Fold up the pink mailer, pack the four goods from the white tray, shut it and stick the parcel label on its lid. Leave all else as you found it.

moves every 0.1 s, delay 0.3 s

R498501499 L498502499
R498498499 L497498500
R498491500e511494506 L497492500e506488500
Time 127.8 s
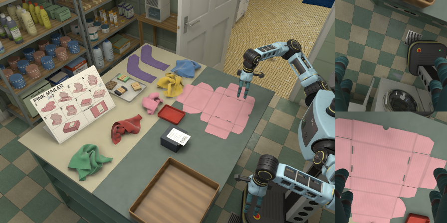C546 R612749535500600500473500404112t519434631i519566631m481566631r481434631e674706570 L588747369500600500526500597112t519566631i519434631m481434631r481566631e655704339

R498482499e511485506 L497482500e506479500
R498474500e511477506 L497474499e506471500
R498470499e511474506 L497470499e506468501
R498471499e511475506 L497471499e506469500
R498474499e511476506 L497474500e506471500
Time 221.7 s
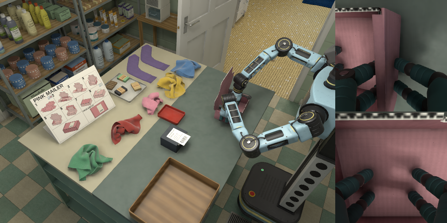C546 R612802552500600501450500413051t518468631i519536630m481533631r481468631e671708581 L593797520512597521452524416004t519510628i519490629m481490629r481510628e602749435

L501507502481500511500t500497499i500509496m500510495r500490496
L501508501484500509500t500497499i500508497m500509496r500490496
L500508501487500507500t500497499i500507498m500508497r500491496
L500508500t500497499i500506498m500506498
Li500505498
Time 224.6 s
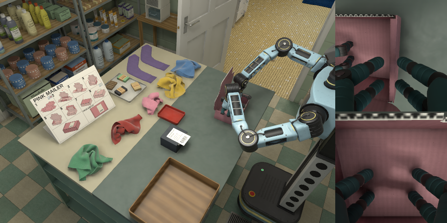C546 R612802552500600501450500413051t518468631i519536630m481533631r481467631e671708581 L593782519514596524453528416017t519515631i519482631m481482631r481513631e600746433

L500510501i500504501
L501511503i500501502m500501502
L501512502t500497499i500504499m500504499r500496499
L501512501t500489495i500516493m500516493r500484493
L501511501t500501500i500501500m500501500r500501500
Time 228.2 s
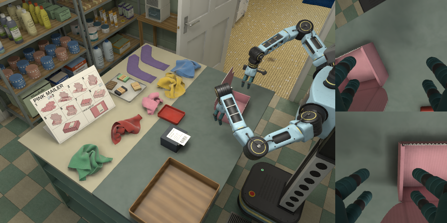C546 R635768575499600500450500413057t518463631i519536631m481537631r481463631e707690600 L581757487524596513417527452095t519556631i519445631m481445631r481555631e600728415

R552498548e561535510 L482481458491527507500e505472488
R552497548 L482481458491527508500e508471485
R553497548 L482481457491527508500e510470484
R553497548 L482481457491527508500e512472483
R554498547 L482481457491527507500e513477483
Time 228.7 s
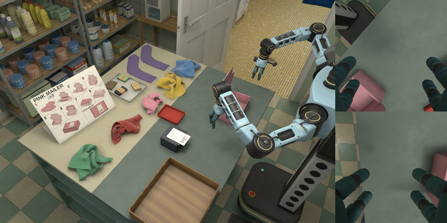C546 R656766595499600500451499413057t518463631i519536631m481537631r481463631e734703607 L572749470515599493402514485095t519556631i519445631m481445631r481555631e602716409

R554499545 L482481457491527507500e513481484
R557501540 L482481457491527507500e514486483
R561504533 L482481457491527508500e515492481
R565508523 L483482457491527508500e515498481
R567512512e543535466 L483482457490527508500e516504480
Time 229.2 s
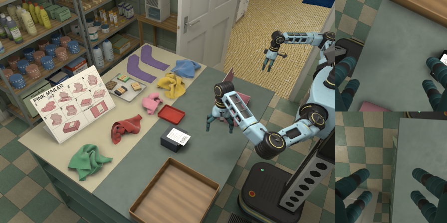C546 R677765615499600500450500413057t518463631i519536631m481537631r481463631e755716603 L564741452499598479403504522095t519556631i519445631m481445631r481555631e607707402

R568516503e544529460 L483482456490527508500
R569518497e544516455 L482482456490527508500
R569518494e543510450 L483483459491525507500
R569518492e540500448 L485485464492521506500
R569518492500500499500 L489488472494517505500
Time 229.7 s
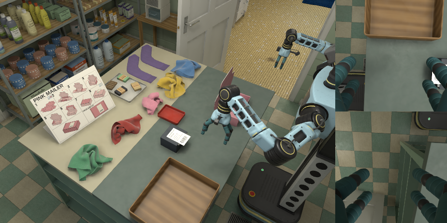C546 R704770623499600500451500413057t518463631i519536631m481537631r481463631e774731588 L557733434479593471418499558095t519556631i519445631m481445631r481555631e614709393

R569519492e531493445 L491491479495513504500
R569519492e526489446 L495494486497509503500
R569518492e521491447 L497496492
R568518492e515495451
R567518492e512488455
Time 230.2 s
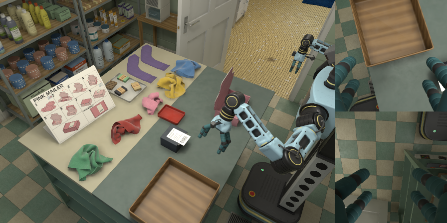C546 R732778620499600500451500413057t518463631i519536631m481537631r481463631e789730566 L551728421465589471437500578095t519556631i519445631m481445631r481555631e619712388

R562518492e510455468
R554515493e504423482
R544511495e496416497
R533507497e491433504
R522504498e491458505
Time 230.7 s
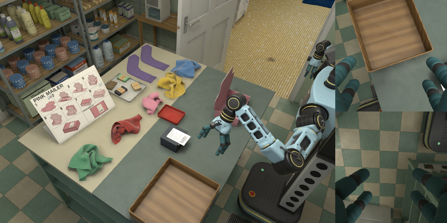C546 R759786617499600500451499413057t518463631i519536631m481537631r481463631e794718549 L550727420463588471439500579095t519556631i519445631m481445631r481555631e619713388

R512502499
L501500500
hold
hold
hold
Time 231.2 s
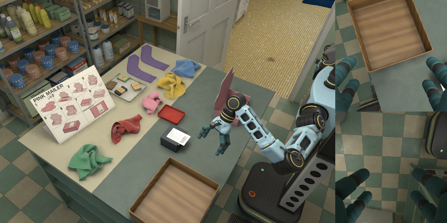C546 R770788616500600500451500413057t518463631i519536631m481537631r481463631e791700551 L550727420463588471439500579095t519556631i519445631m481445631r481555631e619713388

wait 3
L500500499
hold
hold
B500499500
B500494500
B501487500
B501479500
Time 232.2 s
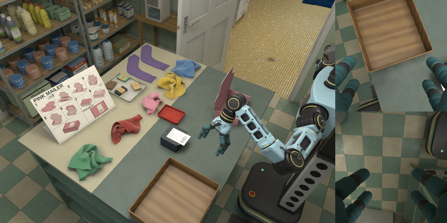C546 R771788616500600500451500413057t518463631i519536631m481537631r481463631e791700551 L550728420463588471439500579095t519556631i519445631m481445631r481555631e619713388

B502473500
B502466500
B502460500
B502454500
B503449500
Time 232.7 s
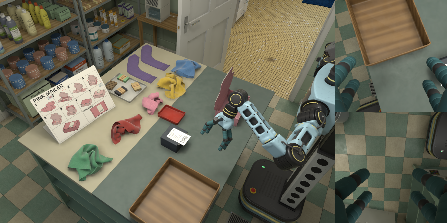C546 R776788626500600500451500413057t518463631i519536631m481537631r481463631e797700561 L556728430463588471439500579095t519556631i519445631m481445631r481555631e625713398

B504444500
B504440500
B504437500
B504433500
B504431501
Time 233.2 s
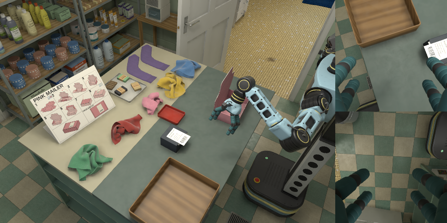C546 R789788650500600500451500413057t518463631i519536631m481537631r481463631e810700585 L569728454463588471439500579095t519556631i519445631m481445631r481555631e638713422

B504429501
B504428500
B504428500
B504429500
B504430500
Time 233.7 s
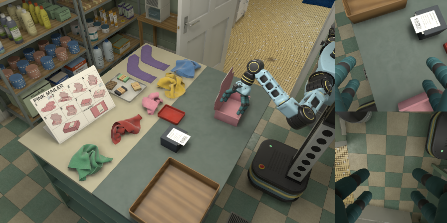C546 R807788682500600500451500413057t518463631i519536631m481537631r481463631e828700617 L587728485463588471439500579095t519556631i519445631m481445631r481555631e656713453

B504431500
B504434500
B503437500
B503441500
B503445500
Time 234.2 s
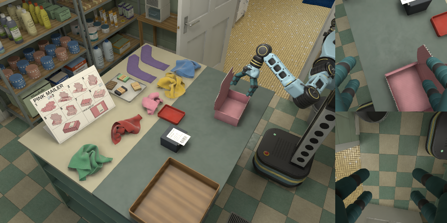C546 R824788714500600500451500413057t518463631i519536631m481537631r481463631e845700648 L604727518463588471439500579095t519556631i519445631m481445631r481555631e673713485

B503451500
B503456500
B502462500
B502468500
B501475500
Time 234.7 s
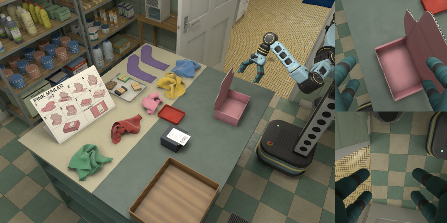C546 R838789739500600500451500413057t518463631i519536631m481537631r481463631e859700673 L618727542463588471439500579095t519556631i519445631m481445631r481555631e687713510

B501482500
B501489500
hold
hold
hold
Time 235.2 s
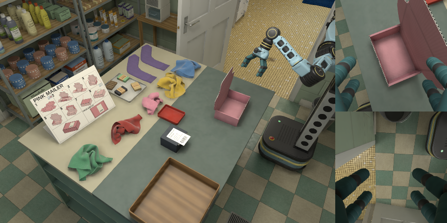C546 R844789749500600500451500413057t518463631i519536631m481537631r481463631e864700683 L624727553463588471439500579095t519556631i519445631m481445631r481555631e693713520

hold
hold
hold
hold
hold
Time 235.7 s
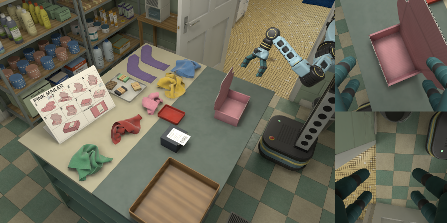C546 R844788749500600500451500413057t518463631i519536631m481537631r481463631e864700684 L624728552463588471439500579095t519556631i519445631m481445631r481555631e693713520

hold
B501500500
B505500500
B511500500
B517500500
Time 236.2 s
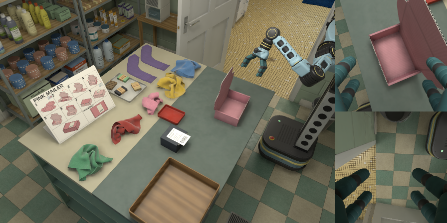C546 R844788749500600500451500413057t518463631i519536631m481537631r481463631e864700684 L624728552463588471439500579095t519556631i519445631m481445631r481555631e693713520

B523500500
B528500500
B533500500
B538500499
B543500499
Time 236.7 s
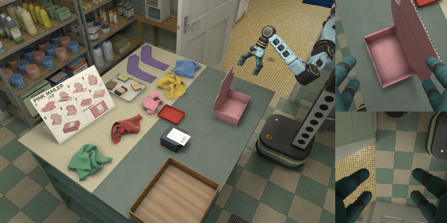C546 R836788754500600500451500413057t518463631i519536631m481537631r481463631e856700689 L616727557463588471439500579095t519556631i519445631m481445631r481555631e684713526

B547500500
B551500500
B555500499
B559500499
B562500500
